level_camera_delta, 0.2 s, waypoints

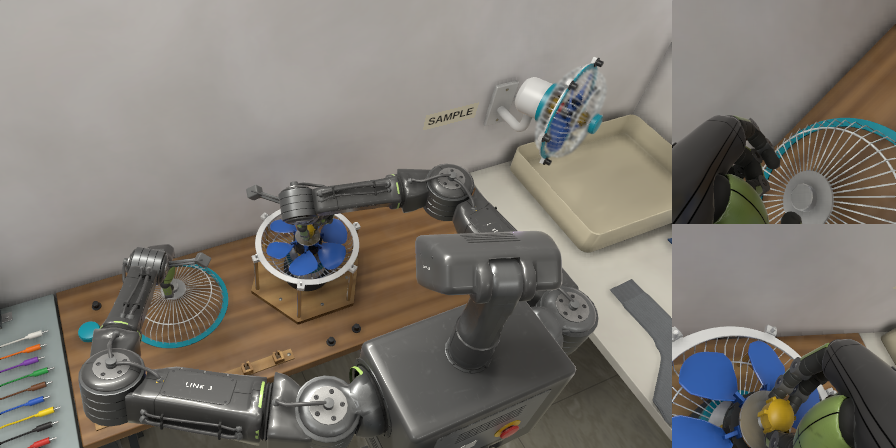R -2 1044 882, 0 100 1, 35 0 94, 18, tips 12 30 124, 24 64 125, 5 62 124, -9 41 57, -22 41 51. L -309 1131 791, 0 100 0, 20 0 -98, 25, tips 16 -19 107, 16 -75 108, 6 -43 74, -10 -40 66, -21 -39 59. Base. Camera 1222, 4 76 65, 100 -6 0

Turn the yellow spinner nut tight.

R499500500499543499485t510533486i497480493m500489495r499500500l500500500 L500499500500500500501t500500500i500500500m500500500r500500501l500500501 B500500500
